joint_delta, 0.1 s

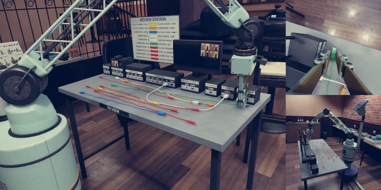R joints 39 47 87 10 40 35, 763 -541 27, 15 2 -99, -98 -15 -16, 22. Torso joints 17. Base. Camera -251 -874 466, 67 65 -36, 67 -74 -8

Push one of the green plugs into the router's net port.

R500500500500500500478 B500500500
